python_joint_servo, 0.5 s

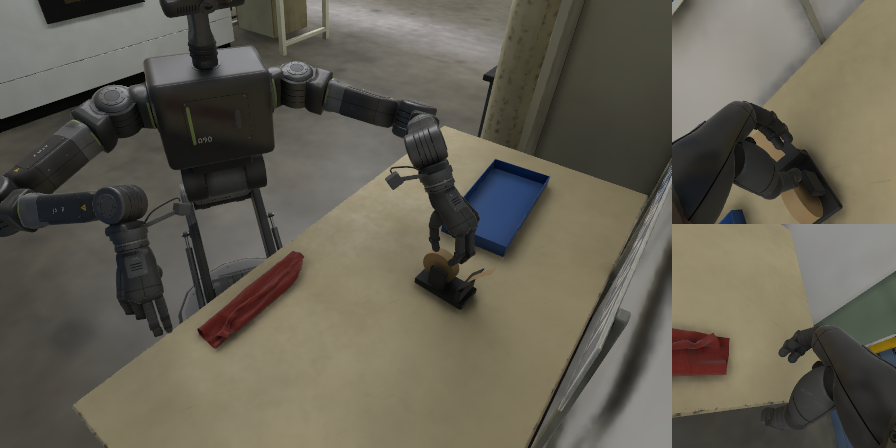R joints 75 52 -65 115 50 -82 57, 521 -212 893, 0 0 -100, 100 0 0, 68, tips 15 5 124, 24 88 126, 6 88 125, -10 40 66, -22 39 59. L joints 82 51 -59 85 53 -83 45, 622 354 949, 0 -1 -100, -95 -30 0, 32, tips 15 -23 124, 23 -70 125, 6 -70 125, -10 -40 66, -21 -39 59. Torso joints 222. Base. Camera 1167 -101 1592, -71 28 -64, 36 93 0
right.servo_j([1.304, 0.913, -1.129, 2.008, 0.871, -1.434, 1.003])
right.gripper.move(0.068)
right.move_thumb(0.015, 0.005, 0.124)
right.move_index(0.024, 0.088, 0.126)
right.move_middle(0.006, 0.088, 0.125)
right.move_ring(-0.010, 0.040, 0.066)
right.move_little(-0.022, 0.039, 0.059)
left.servo_j([1.432, 0.885, -1.030, 1.488, 0.918, -1.441, 0.786])
left.gripper.move(0.032)
left.move_thumb(0.015, -0.023, 0.124)
left.move_index(0.023, -0.070, 0.125)
left.move_middle(0.006, -0.070, 0.125)
left.move_ring(-0.010, -0.040, 0.066)
left.move_little(-0.021, -0.039, 0.059)
torso.move(0.222)
base.move(0.000, 0.000, 0.000)

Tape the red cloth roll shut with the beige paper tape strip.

right.servo_j([1.305, 0.914, -1.128, 2.010, 0.872, -1.436, 1.004])
right.move_little(-0.021, 0.038, 0.059)
left.servo_j([1.552, 0.774, -1.026, 1.090, 0.856, -1.411, 0.655])
